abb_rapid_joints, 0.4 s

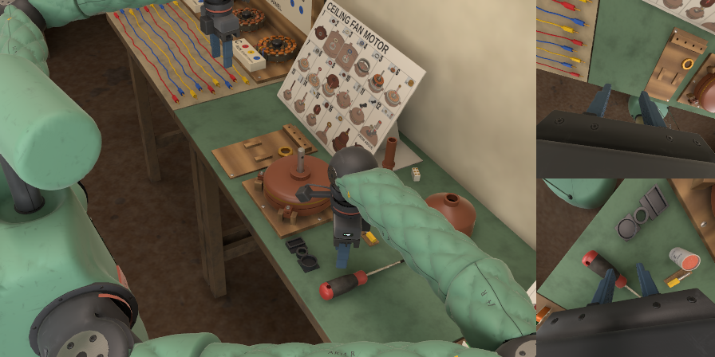R joints 109 41 -104 127 -78 81 -65, 571 -79 56, -3 0 -100, 52 85 -2, 38. L joints 133 80 -114 117 105 -103 42, 586 505 197, 0 -1 -100, 7 -100 1, 50. Torso joints 444. Camera 59 -757 963, 35 68 -65, 89 -46 -1
T_ROB_R: MoveAbsJ [108.7,40.8,-103.8,127.4,-78.0,80.6,-64.8], vmax, fine, tool0;
T_ROB_R: g_MoveTo 37.6;
T_ROB_L: MoveAbsJ [132.9,80.1,-113.9,117.5,104.8,-102.8,41.6], vmax, fine, tool0;
T_ROB_L: g_MoveTo 49.8;
Set_torso [444.2];

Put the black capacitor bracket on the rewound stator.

T_ROB_R: MoveAbsJ [111.4,35.3,-105.1,128.9,-77.3,77.3,-23.7], vmax, fine, tool0;
T_ROB_R: g_MoveTo 37.1;
T_ROB_L: MoveAbsJ [132.9,80.0,-113.9,117.5,104.9,-102.8,41.6], vmax, fine, tool0;
